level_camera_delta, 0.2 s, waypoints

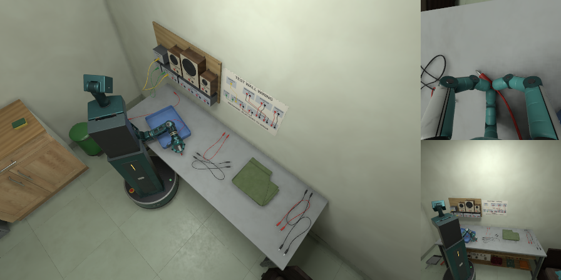R -250 1614 854, 23 85 -48, -37 53 77, 6, tips 0 -11 134, 11 6 136, -10 6 136. Base. Camera 1620, 0 86 52, 100 0 0

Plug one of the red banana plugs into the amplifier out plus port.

R500495500500500500494t500501500i495497496m506496496 B500500500
